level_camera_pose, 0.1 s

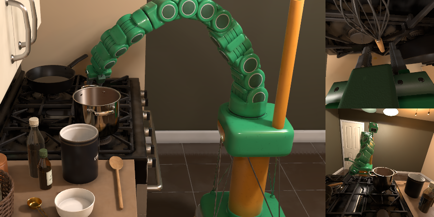R -261 832 1977, -26 79 56, -90 1 -43, 40. Camera 926, 2 43 90, 100 -4 0
R435708744474579556410501457040

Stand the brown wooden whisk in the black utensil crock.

R433712748474579556410500457040
